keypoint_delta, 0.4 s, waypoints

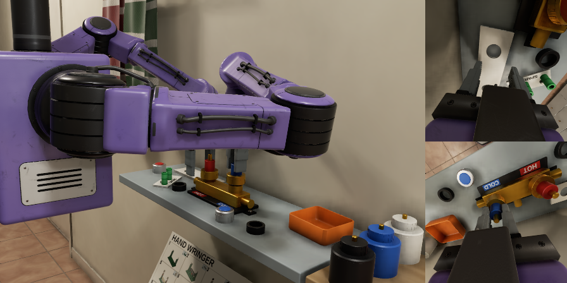R 62 245 907, 0 100 0, -44 0 90, 24. L -27 316 1108, 0 100 0, -79 0 -62, 55. Base. Camera 347, 1 21 98, 100 -3 0

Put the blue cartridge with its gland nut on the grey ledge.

R505455495487501521513501480 L519436418489499518510499481
